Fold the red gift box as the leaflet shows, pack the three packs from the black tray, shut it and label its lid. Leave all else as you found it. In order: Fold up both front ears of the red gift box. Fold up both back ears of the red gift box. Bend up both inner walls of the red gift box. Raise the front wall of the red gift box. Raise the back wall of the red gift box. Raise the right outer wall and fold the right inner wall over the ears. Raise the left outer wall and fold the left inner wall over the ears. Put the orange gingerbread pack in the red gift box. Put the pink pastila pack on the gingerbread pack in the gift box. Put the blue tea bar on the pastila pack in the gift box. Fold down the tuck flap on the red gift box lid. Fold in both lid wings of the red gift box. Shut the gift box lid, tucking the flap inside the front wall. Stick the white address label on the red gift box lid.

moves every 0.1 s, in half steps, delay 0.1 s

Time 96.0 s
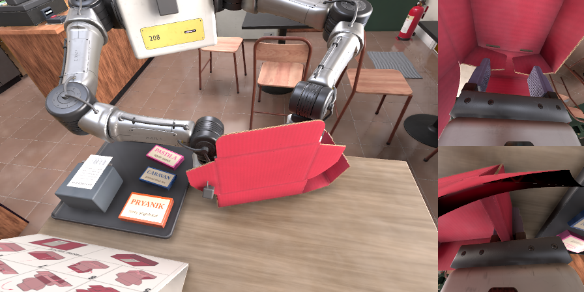C546 R486638345500600500401500485009e407578361 L544624355500600502489498599072e584564424

R500510503
R500522503
R500530503
R500540503e506512505
R500542503
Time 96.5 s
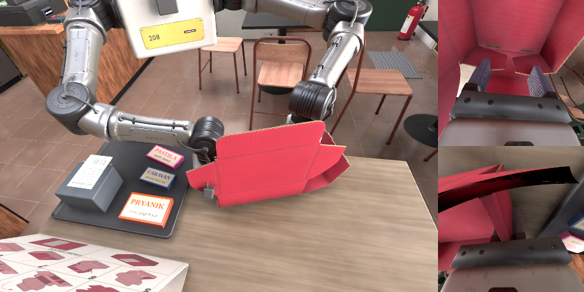C546 R486638345500600500401500485009e407579361 L544624355500600502489499599072e584564424

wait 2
L502510504
R499542502 L502514504
L502518504
L502520504
R499544502500500503500
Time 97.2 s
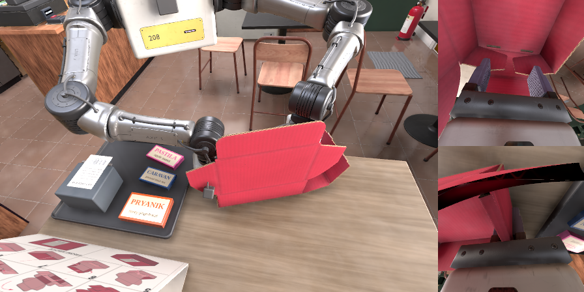C546 R486638345500600500401500485009e408578361 L544624355500600501489499599072e584564425

R499548502499500504500
hold
hold
R502502504500500500500 L500500503500500500500
hold
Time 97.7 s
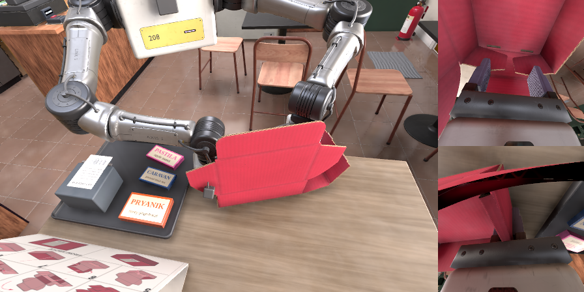C546 R486638345499600500401499485009e408578361 L544624355501600501489499599072e584564425

L500502503
hold
hold
R497504500500500500503 L500506500
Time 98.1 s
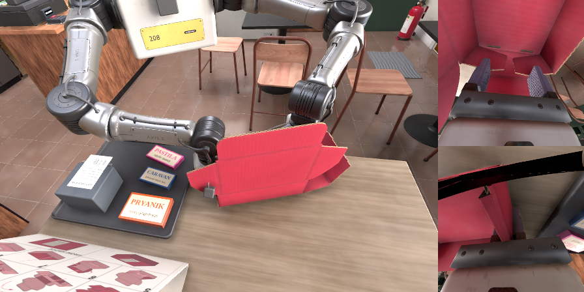C546 R487638346499600500401499485009e408578361 L544624355501600501489500599072e584564425

R497508500 L500510500
R497512500500498500500 L499514502
R497518500 L499518502
R497524500
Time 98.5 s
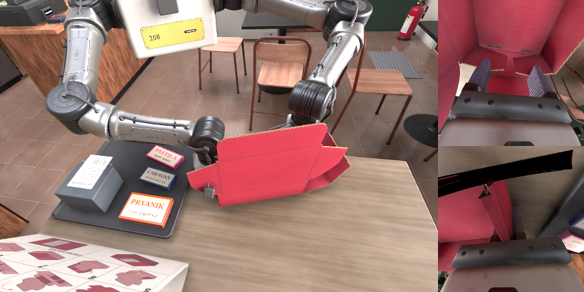C546 R487639346500600500401500485012e408578361 L544624355501600500489500599072e584564425

R494528501
R494532501
R494536501
hold
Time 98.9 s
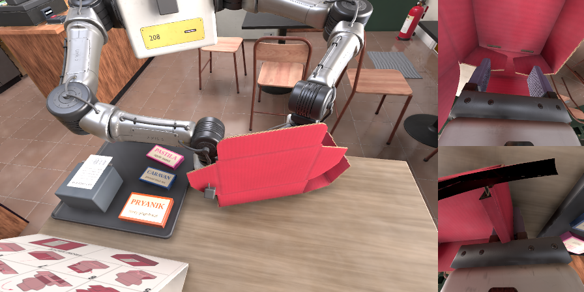C546 R487639346500600500401501484012e408578361 L544624355501600500489500599071e584564425

R494536501
hold
L499518502
hold
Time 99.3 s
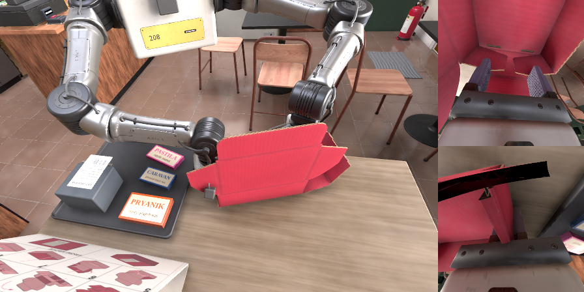C546 R487639346501600500401501484012e408579362 L544624355501600500489500599071e584564425

hold
hold
R494536501500500503497
hold
hold
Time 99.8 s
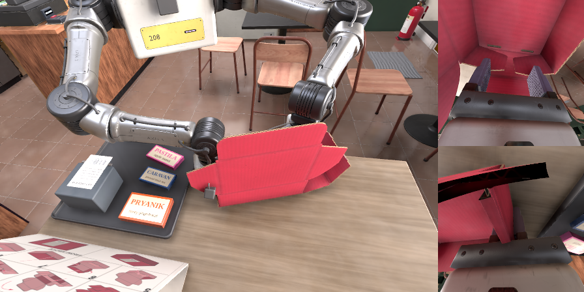C546 R487639346501600500401501484012e408579361 L544624355501600500489500599071e584564425

hold
R497536500500500500497
hold
hold
hold
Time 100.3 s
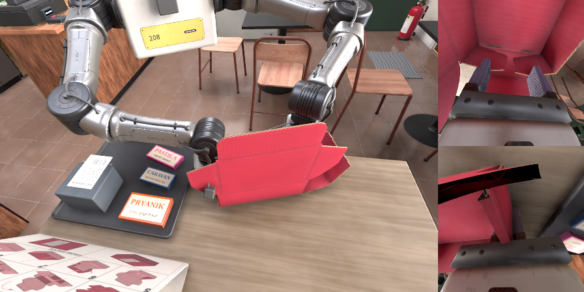C546 R487639346500600500401500485009e408579361 L544624355501600500489500599071e584564425

R498538499500500503526
R498538499499498504500
hold
hold
R498538499499498504500
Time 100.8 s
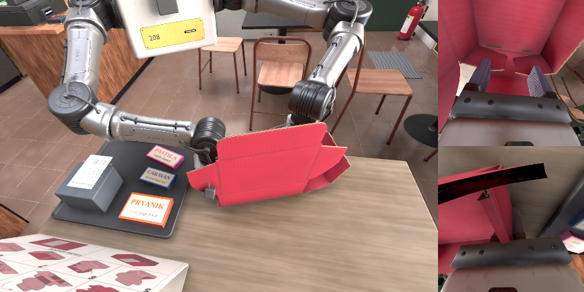C546 R487639346499600500401499485011e408578362 L544624355501600500489500599071e584564425

R498538499499500507500
R498540499498500509500
R498540499498500509500
hold
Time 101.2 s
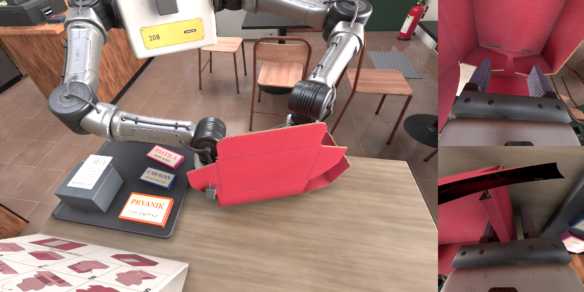C546 R487639345498600499401498484035e409578362 L544624355501600500489500599071e584564425

hold
R500536500500502503500 L501494506502496501460
R500530500502502501500 L504472508500488503460
R498526499501502498500 L512462507502468504460
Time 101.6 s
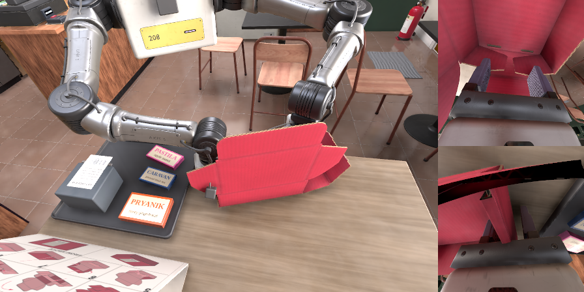C546 R487639346498600500401498484035e409578362 L544624355501600501488500599072e584564425

R498524499501502498500 L518470506503450505460
R497522498 L521484506503440505460
L521490506503440505460e509494512
L523494506503440505462e509494512
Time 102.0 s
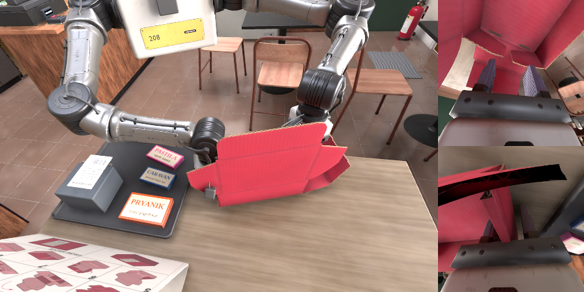C546 R487639346500600500401500484035e408579361 L547617356497600502457497590050e586562428

L523494506503440505500e510496516
L523494506505438504500e509500515
L523494506505438504500e509498515
L523494506503440505500
